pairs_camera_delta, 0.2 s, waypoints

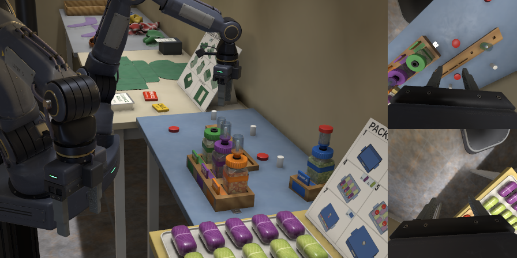R -202 156 917, -3 92 39, 47 -33 82, 76. L 97 -93 1645, -4 92 38, 39 -34 85, 46. Base. Camera 742, 3 -92 -39

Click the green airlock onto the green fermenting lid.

R: position x=+1 y=+1 z=+0 rotation rx=+0.2 ry=+0.1 rz=-0.3 | L: position x=+2 y=+12 z=+141 rotation rx=+0.4 ry=-8.2 rz=-3.8 | base forward=+0 left=+0 turn_left=+0.0
